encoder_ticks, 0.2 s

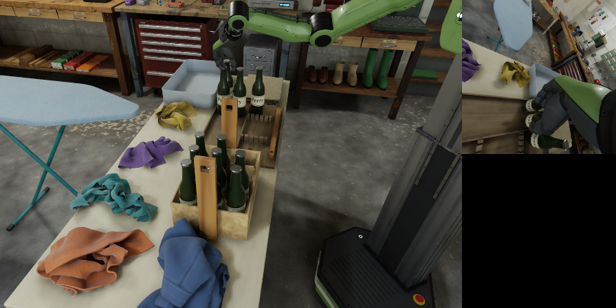R joints 37 39 64 -94 42, 516 -564 304, -26 2 -96, 36 -93 -11, 41, tips 15 19 124, 24 75 126, 6 75 126, -10 41 66. Torso joints 931. Base. Camera 966 481 773, -32 -72 -61, -92 40 1
2464,2489,2777,981,2523,41,15,19,124,24,75,126,6,75,126,-10,41,66,931,0,0,2048

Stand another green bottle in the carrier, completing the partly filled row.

2438,2528,2743,990,2604,41,15,19,124,24,75,126,6,75,126,-10,40,65,931,0,0,2048
